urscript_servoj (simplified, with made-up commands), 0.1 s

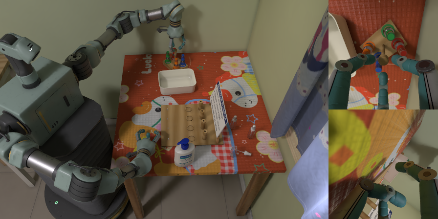R joints 88 1 -129 82 -146 -36 -118, 386 213 22, -36 84 -40, -14 38 92, 48, tips 0 29 103, 30 17 147, -30 17 147. L joints 94 96 -81 68 -140 126 73, 259 743 146, 0 0 -100, -84 55 0, 35, tips 0 26 146, 22 -12 147, -22 -13 146. Torso joints 253. Base. Camera 828 -375 1102, -33 55 -77, 88 48 -3
right: servoj([1.5298, 0.0095, -2.2594, 1.4310, -2.5531, -0.6304, -2.0548])
right: rq_move(168)
right: set_thumb([0.000, 0.029, 0.103])
right: set_index([0.030, 0.017, 0.147])
right: set_middle([-0.030, 0.017, 0.147])
left: servoj([1.6435, 1.6794, -1.4201, 1.1897, -2.4442, 2.2057, 1.2794])
left: rq_move(191)
left: set_thumb([0.000, 0.026, 0.146])
left: set_index([0.022, -0.012, 0.147])
left: set_middle([-0.022, -0.013, 0.146])
set_torso([0.253])
set_base([0.000, 0.000, 0.0000])

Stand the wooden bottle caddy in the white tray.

right: set_thumb([0.000, 0.028, 0.102])
right: set_index([0.030, 0.017, 0.148])
left: servoj([1.6359, 1.6931, -1.5008, 1.2042, -2.3333, 2.0791, 1.3616])
left: set_index([0.022, -0.012, 0.146])
set_base([0.000, 0.000, -0.0003])
